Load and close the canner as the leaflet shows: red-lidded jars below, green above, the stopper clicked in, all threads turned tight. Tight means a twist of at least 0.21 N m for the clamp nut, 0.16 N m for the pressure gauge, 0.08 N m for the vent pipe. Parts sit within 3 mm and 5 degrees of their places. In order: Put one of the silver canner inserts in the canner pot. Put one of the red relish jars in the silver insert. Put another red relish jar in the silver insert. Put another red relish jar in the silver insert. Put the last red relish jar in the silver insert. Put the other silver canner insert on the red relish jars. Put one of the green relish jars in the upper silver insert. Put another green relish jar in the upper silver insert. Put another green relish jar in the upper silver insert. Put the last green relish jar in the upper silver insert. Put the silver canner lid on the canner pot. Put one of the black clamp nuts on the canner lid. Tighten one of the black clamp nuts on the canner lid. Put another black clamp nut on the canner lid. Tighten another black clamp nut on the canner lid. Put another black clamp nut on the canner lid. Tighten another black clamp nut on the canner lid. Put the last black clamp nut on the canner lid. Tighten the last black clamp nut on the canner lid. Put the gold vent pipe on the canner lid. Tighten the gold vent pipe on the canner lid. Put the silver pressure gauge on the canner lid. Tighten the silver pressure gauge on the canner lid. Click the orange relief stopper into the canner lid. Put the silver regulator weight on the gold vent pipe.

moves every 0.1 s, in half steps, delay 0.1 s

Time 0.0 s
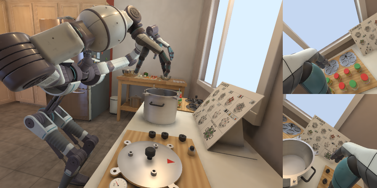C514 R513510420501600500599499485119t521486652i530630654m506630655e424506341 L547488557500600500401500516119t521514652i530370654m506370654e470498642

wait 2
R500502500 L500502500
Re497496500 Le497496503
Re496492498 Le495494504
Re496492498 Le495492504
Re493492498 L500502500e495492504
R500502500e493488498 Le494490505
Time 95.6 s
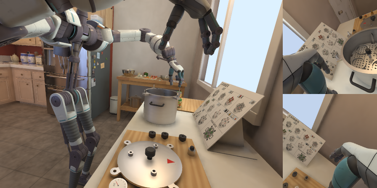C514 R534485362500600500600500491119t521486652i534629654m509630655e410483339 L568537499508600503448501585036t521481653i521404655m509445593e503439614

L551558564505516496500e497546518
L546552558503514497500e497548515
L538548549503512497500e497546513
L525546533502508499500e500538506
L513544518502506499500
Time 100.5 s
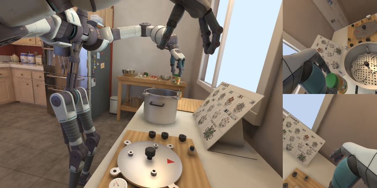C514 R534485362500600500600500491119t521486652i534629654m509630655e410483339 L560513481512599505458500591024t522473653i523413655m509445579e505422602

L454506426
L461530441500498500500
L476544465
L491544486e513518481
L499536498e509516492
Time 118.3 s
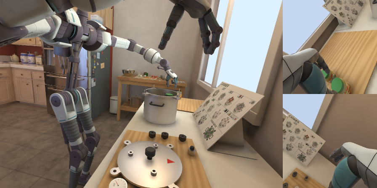C514 R534485362500600500600500491119t521486652i534629654m509630655e410483339 L582557592508599508428500569036t521481653i522403655m508446593e468459655

L500512500
hold
hold
hold
L502512499e506496495
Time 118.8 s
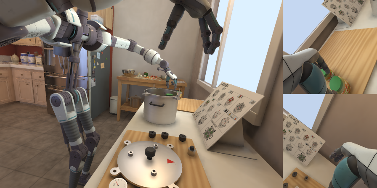C514 R534485362500600500600500491119t521486652i534629654m509630655e410483339 L582558593508599509428500569036t521481653i522403655m508446593e468459655

L502524499
L502528499
L500530500
L503520500
L500514500
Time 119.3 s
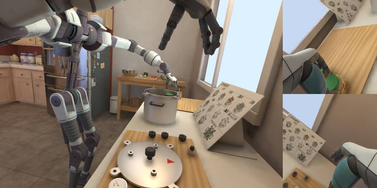C514 R534485362500600500600500491119t521486652i534629654m509630655e410483339 L583565592508599509428500569036t521481653i522403655m508446593e470460653

hold
L500502500
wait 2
Lt500498500i500502500
Lt500495500i500505500
Li500505500
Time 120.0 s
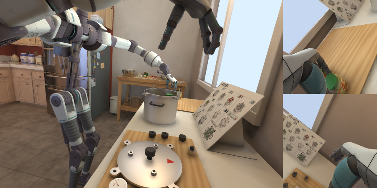C514 R534485362500600500600500491119t521486652i534629654m509630655e410483339 L583566592508599509428500569035t521480653i522404655m508446593e471461653

Lt500496500i500505500
Lt500496500i500505500
Lt500501500i500505500
Li501506500
Li501506500
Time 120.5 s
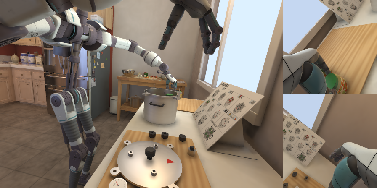C514 R534485362500600500600500491119t521486652i534629654m509630655e410483339 L583566592508599509428500569028t521477653i522411655m508446593e471461653

Lt501493499i501506499m500500499
Lt501485498i501511497m500500496
L498498501t501480497i502516496
L498484501i502516496m500500496
L499466498t502481497i503518496m500500496
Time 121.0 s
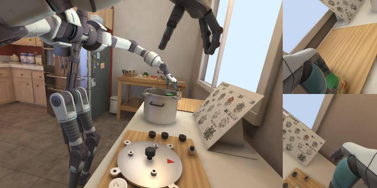C514 R534485362500600500600500491119t521486652i534629654m509630655e410483339 L582565593508599509428500569025t521475653i522414655m509446589e470460653

L497446490500496500500m500500496
L491434476500494500500m500500496e486472509
L479436450500486500500
L470446426500478500500m500500496
L464456413498476501500
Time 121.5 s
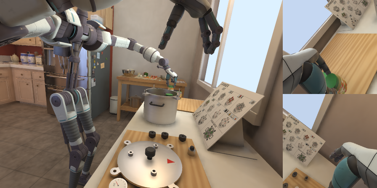C514 R534485362500600500600500491119t521486652i534629654m509630655e410483339 L578550583508599509421500561025t521475653i523414655m509445583e467454655

L461456410498474501500m500500496
L460458408498474501500e520484486
L461458407498474501500m500499498e529482478
L461460407498474501500e535486473
L461456407500474500500e541482465
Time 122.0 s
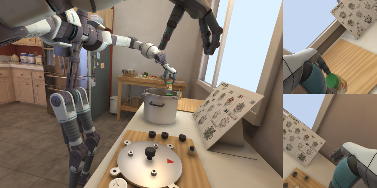C514 R534484362500600500600500491119t521486652i534629654m509630655e410483339 L567539558505599509408501540025t521475653i523414655m509445579e473451651

L458460407501474502500e551480458
L461460407501472502500e555478451
L461460407500474500500e559476443
L461458407500474500500e561470433
L461460407501474502500e565470425
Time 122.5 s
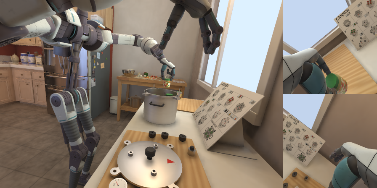C514 R534485362500600500600500491119t521486652i534629654m509630655e410483339 L556528533503600509401501516025t521475653i523414655m509444579e487445637

L461460407501474502500e566468416
L461460407501474502500e565466409
L460460408503474503500e563466400
L461458407503474503500e558466394
L460460406503474503500e552466388
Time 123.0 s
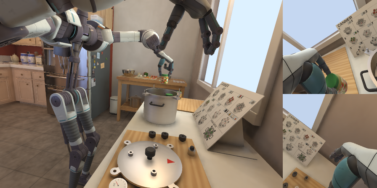C514 R534485362500600500600500491119t521486652i534629654m509630655e410483339 L546517508500600510400501491025t521475653i523414655m509444579e504436613

L459466404501472502500e549470381
L459474404501472502500e544478375
L460484403504472502500e540486370
L460494403504474502500e533488368
L463514416503478503500e519476377
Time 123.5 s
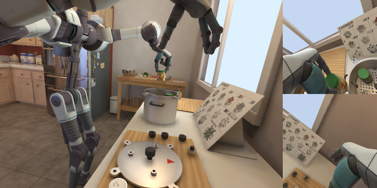C514 R534485362500600500600500491119t521486652i534629654m509630655e410483339 L534511482496599511406500465025t521475653i523414655m509444579e515431579

L470526434501482502500e510478397
L483536462500488500500e507502437
L493546488e508524469
L500540500500500500500e507522489
L503526503e503516495
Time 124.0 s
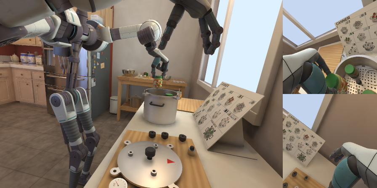C514 R534485362500600500600500491119t521486652i534629654m509630655e410483339 L530521472495599511410500457025t521475653i523414655m509444579e517432564

L501510502e500506500
hold
hold
hold
L500514503498500501500
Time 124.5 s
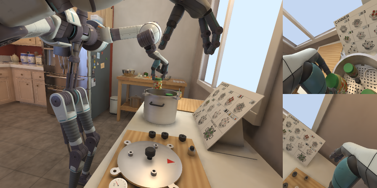C514 R534485362500600500600500491119t521486652i534629654m509630655e410483339 L530523472495599511410500457025t521475653i523414655m509444579e517433564

L501532504
L501550504498500501500
L501556502e506532495
L498558501e506530492
L499554498e505530491
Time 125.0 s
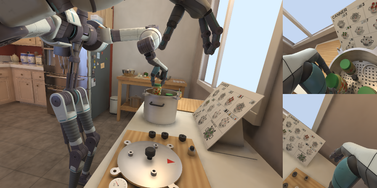C514 R534485362500600500600500491119t521486652i534629654m509630655e410483339 L530536473494599510410499457025t521475653i523414655m509444579e519440563

L499546498e504526492
L500532500e503518495
L498524501e503514497
L498522501e503514497
L502516499e500508497
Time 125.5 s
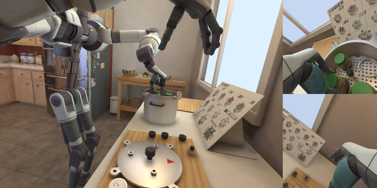C514 R534485362500600500600500491119t521486652i534629654m509630655e410483339 L530545473494599510410499457025t521475653i523414655m509444579e520446561

L499516498
hold
hold
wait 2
Lt501491498i501509498
Lt500499500i500501500
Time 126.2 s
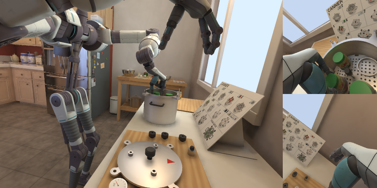C514 R534485362500600500600500491119t521486652i534629654m509630655e410483339 L530547473494599510410499457028t521476653i523412655m509444579e520447561

Lt500501500i500499500
L500500500
L501498502t500501500i500499500
L501494502t500501500
L500482500t500505500i499495500m500500501
L499466498t500507500i499492500m500501506
L500444500t500505500m500502509
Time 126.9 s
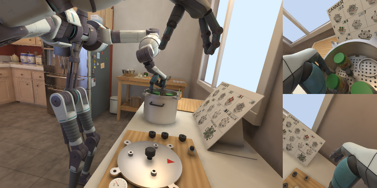C514 R534485362500600500600500491119t521486652i534629654m509630655e410483339 L530543473494599510410499457035t521481654i522407655m509445580e519445562

L503428503t500501500m500502509e493454516
L511422519500506500500t500498500m500500507e488446539
L525428539498512501500m500499505e484452565
L541456567498520501500e480468595
L553488588498526501500e476488614
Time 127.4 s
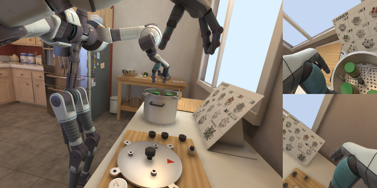C514 R534485362500600500600500491119t521486652i534629654m509630655e410483339 L535526481495599510406499465036t521481654i522404655m509446592e516433576

L558504595497528500500m500500501e469500622
L560508593497530500500e464506622
L556514591499530498500e459512616
L555522590499528498500e456518610
L556524589497528497500e453520602
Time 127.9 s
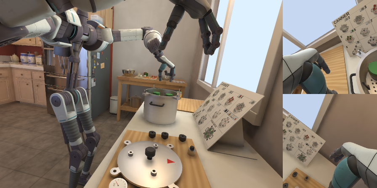C514 R534484362500600500600500491119t521486652i534629654m509630655e410482339 L551529506498599510400499492036t521481654i522404655m509446593e506435607

L556528591499528498500e452524598
L556526591499528498500e450524589
L556528591497528500500e449524582
L557526590497528500500e450522574
L556528591499528498500e452522564
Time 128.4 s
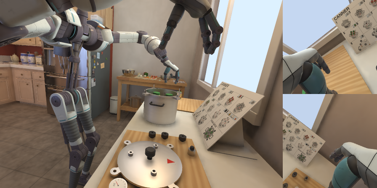C514 R534485362500600500600500491119t521486652i534629654m509630655e410483339 L567536531501600510402499519036t521481654i522404655m509446593e493441630

L557526590497528497500
L557528590499528498500e457538552
L556530591499528498500
L559528592499528498500
L559526589500528497500
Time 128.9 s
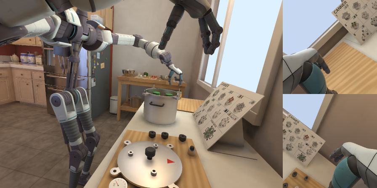C514 R534485362500600500600500491119t521486652i534629654m509630655e410482339 L582543555504599509410500545036t521481654i522404655m509446593e483448642

L556528589500528497500e486528517
L555526587502528499500e490532513
L555526587502526499500e498530504
L551522580500524497500e502530499
L545522572500522497500e506534495
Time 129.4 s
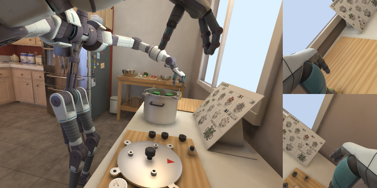C514 R534484362500600500600500491119t521486652i534629654m509630655e410482339 L598550579508599508424501565036t521481654i522404655m509446593e481456644

L531532552502518499500e511534491
L519538531502512499500
L512532514
L504524505
L500514500
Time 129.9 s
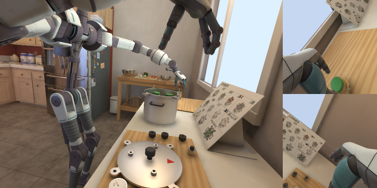C514 R534485362500600500600500491119t521486652i534629654m509630655e410482339 L603558587509599508431500572036t521481654i522404655m509446593e484463642

hold
hold
hold
L500512500
L502524499
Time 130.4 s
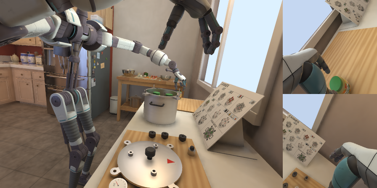C514 R534485362500600500600500491119t521486652i534629654m509630655e410482339 L603559587509599508431501572036t521481654i522404655m509446593e484464642

L502530499
L502526499
L500520500
L498514501
L500506500500500500500
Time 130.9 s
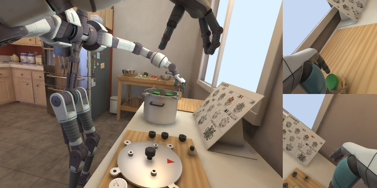C514 R534485362500600500600500491119t521486652i534629654m509630655e410482339 L603566587509599508431500572036t521481654i522404655m509446593e485467641

hold
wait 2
Lt500496500i500504500
Lt500495500i500506500
Lt500495500
Lt500495500i500506500
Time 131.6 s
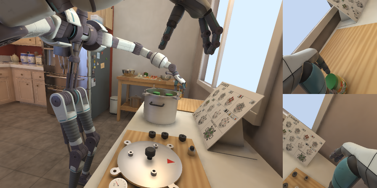C514 R534485362500600500600500491119t521486652i534629654m509630655e410482339 L603566587509599508431500572030t521478654i522408655m509446593e485467640

Lt500500499i501506500
Lt500501500i501506500
Lt500496499
Lt501488499i501509498m500500497
Lt502481497i502515496m500501496
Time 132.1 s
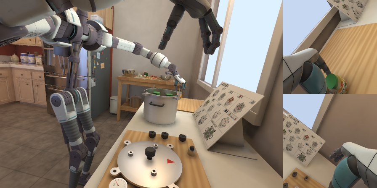C514 R534485362500600500600500491119t521486652i534629654m509630655e410482339 L603566587509599508431500572027t521477653i523413655m509446593e485467640

Lt502480496i502517495
L500492500t502480496i503518496m500500496
L500476500m500500496e500482503
L499456496500502500500m500500496
L494438487500504500500m500500496
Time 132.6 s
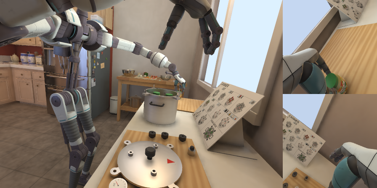C514 R534485362500600500600500491119t521486652i534629654m509630655e410483339 L603563587509599508431500572024t521474653i523413655m509446586e484464641

L485436466500512503500
L474442438500524503500m500500496
L466452419500530503500e508484494
L464460410498534504500e514486488
L463462409498536504500m500499498e517490483
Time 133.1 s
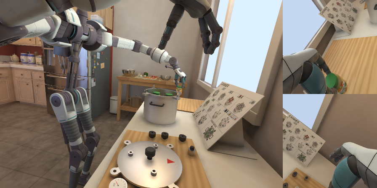C514 R534485362500600500600500491119t521486652i534629654m509630655e410483339 L596548573509599507445499584024t521474653i523413655m509446580e485459641

L461464407500536506500e519494479
L461458407498534504500e522492476
L460462408498534504500e525494474
L461464407500536503500e528494471
L464460407500536503500e530492467
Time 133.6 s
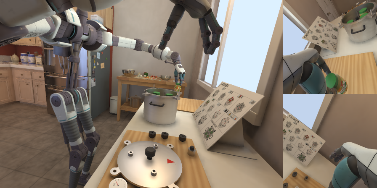C514 R534485362500600500600500491119t521486652i534629654m509630655e410483339 L586538548509600503476499597025t521474653i523413655m509445579e490457635

L461460407498536504500e532492463
L463458409497536503500e532490460
L463460409498534501500e532490455
L461462407498534501500e534492450
L463460409498536501500e534492448
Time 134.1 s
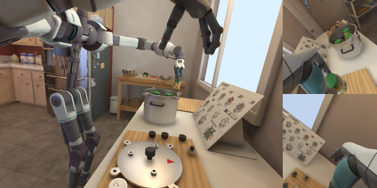C514 R534485362500600500600500491119t521486652i534629654m509630655e410482339 L575528522508600500509499600025t521474653i523413655m509445579e499454624

L461466410500536503500e537494445
L463462409498534501500e536492441
L463460409498534501500e534490438
L463458409497534500500e533486433
L461464410498534501500e533490428
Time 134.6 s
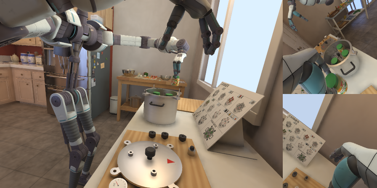C514 R534484362500600500600500491119t521486652i534629654m509630655e410482339 L565517497507600496541500591025t521474653i523413655m509445579e508452608

L463468409500534500500e534492425
L463470406499536498500e531492419
L460486406499536498500t503481496i502519495m500499500e529500413
L460494403499536498500e526504410
L459506404499536498500e524508404
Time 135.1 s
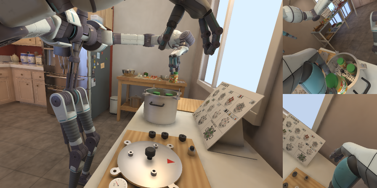C514 R534484362500600500600500491119t521486652i534629654m509630655e410482339 L554511472507600493569501572025t522474653i523413655m509445579e516451585

L458516407499536498500e521514404
L462514412497534497500e515512406
L467518420499530498500e510512413
L475524442499522498500e507514434
L485534466499512498500e502518462
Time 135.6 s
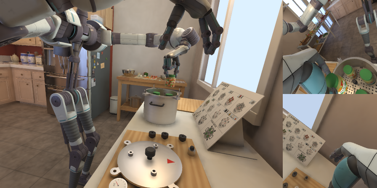C514 R534485362500600500600500491119t521486652i534629654m509630655e410483339 L544515448505599490588500547025t523474653i523413655m509444579e520455561

L494536487499506498500e501520483
L499528498e500514494
L500518503
L500504500
hold
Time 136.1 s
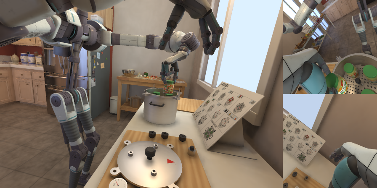C514 R534485363500600500600500491119t521486652i534629654m509630655e410482339 L542523445505599489590500543025t523474653i523413655m509444579e520458559

hold
hold
L501514502
L501530502
L500548500t501481497
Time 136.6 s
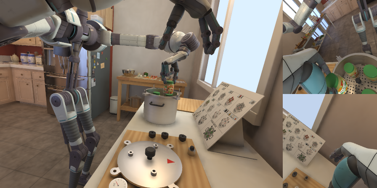C514 R534485362500600500600500491119t521486652i534629654m509630655e410483339 L542525445505599489590500543025t523474653i523413655m509444579e520461559

L502556499502500499500e500524494
L500560500e499524493
L499554498e499526496
L499542498e497522497
L498534501e497518497
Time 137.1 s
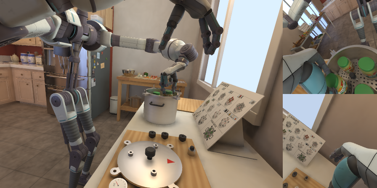C514 R534485362500600500600500491119t521486652i534629654m509630655e410483339 L543540445506599490590500543025t523475654i523413655m509444579e520468557

L501522502e499512498
L500520500e499510498
L497522500e499510498
L499514498e500508500
L500506500e500504500
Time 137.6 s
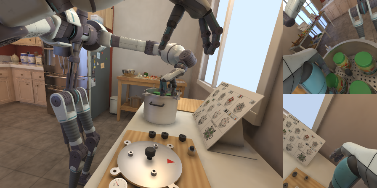C514 R534485362500600500600500491119t521486652i534629654m509630655e410483339 L543547445506599490590499543025t523475654i523413655m509444579e520471557

Le500502500
hold
hold
R497498497500506500500t500501500i500495501m500498500 Lt501486497i502514497
R492500496500512500500t500505501i500492501m500495500 Lt500495499i500505499
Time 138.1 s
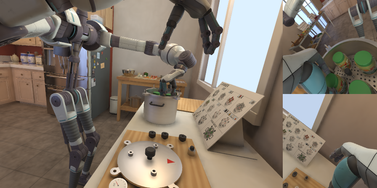C514 R534485362500600500600500491119t521486652i534629654m509630655e409482339 L542547445506599490590499543025t522474654i523413655m509444579e520471557

R486524496500520500500t500508501i500490500m500492500 L500500500t500501500i500499500
R481556493500528500500t500510501i500490500m500490500
R477582491498536501500t500510500i500490500m500489500 L500498500t500501500
R475594489498542501500t500510500i500490500m500489500 L502494499i500499500
R474600491500544500500t500510500i500490500m500489500 L502482499t501503500i500497500
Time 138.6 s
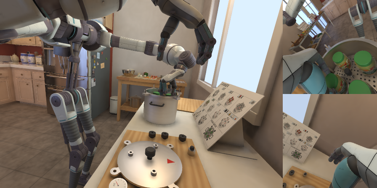C514 R529498360500600500594500465094t522500653i534613655m509617654e401485337 L542547445506599490590499543029t522477654i522411655m509444579e520471557

R473602489499542498500t500511500i500489500m500489500 L500466500t500506500i499493500m500501504
R470600489497542500500t500511500i500489500m500489500 L500446500i499493500m500500507e502468506
R471602490498544501500t500511500i500489500m500489500 L500432503500498500500t499502500m500500507e502460509
R473602489498544501500t500511500i500495500m500489500 L504422517500492503500m500500508e500456528
R473602489498544501500t500510500i500495500m500495500 L511424538500482503500m500501506e498458554
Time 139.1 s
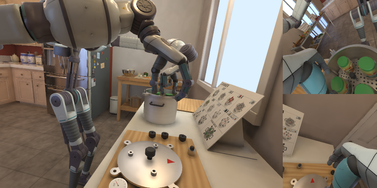C514 R522526357500600500572500430061t522516653i534596655m509599655e394492338 L543534445506599489589499545037t522482654i521404655m509445586e520462560

R472604492498542501500t500502500i500496500m500495500 L522446567501466504500m500501505e492470587
R475598492498542501500t500502500m500496500 L529470591501454507500m500500503e486482614
R478588492498538501500t500499500i500499500m500499500 L532484604499448508500e478488623
R481580495498532501500t500508499i500496499m500497499 L532488604499446508500e471486621
R488566495498522501500t500501500i500499500m500499500 L532484601501446507500e464482616
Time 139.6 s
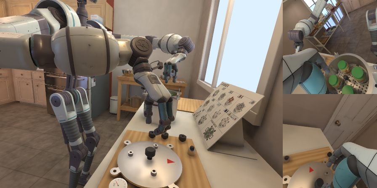C514 R515552355501600501541500409049t522522653i534591655m509592654e394502341 L549523467505600492566503575037t521481654i521403655m509446593e516456589

R492556496498512501500t500502500i500499500 L528488599502448506500e461482609
R496542498i500502500 L530490598502448506500e456480603
R500526500i500501500 L531486599501448504500e452476598
R500512500 L531486602501448504500e449476592
L531490602501448504500e447478583
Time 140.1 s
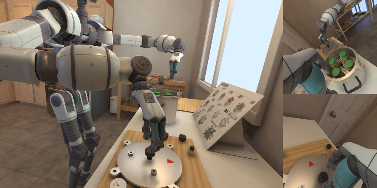C514 R513564354500600500533500406046t522525653i534591654m509591654e394506343 L558519494503600496521504598037t521481654i521403655m509445593e503450617

L531486599503448503500e446476576
L530484595503448503500e447474568
L525492586503454503500e452480558
L525488576504460502500e457482549
L520492564504466502500e466484537
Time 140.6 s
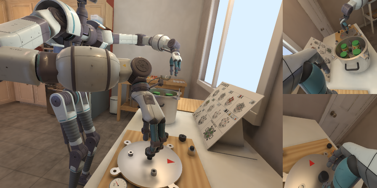C514 R513564354500600500533500406046t522525653i534591654m509591654e394506343 L566516520501600498475502597037t521481654i521403655m509445593e490444634

L515496552503472500500e473488527
L512494537502480499500e480490520
L509496524502488499500
L505498512503494500500
L500500503501498502500
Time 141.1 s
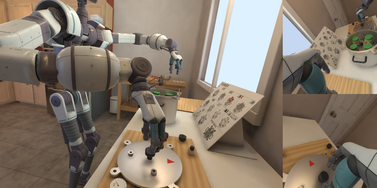C514 R513564354500600500533500406046t522525653i534591654m509591654e394506343 L570515531500600500455500590037t521481654i521403655m509445593e485442639

hold
hold
R508510501 L500500500
R514522501
R510532502
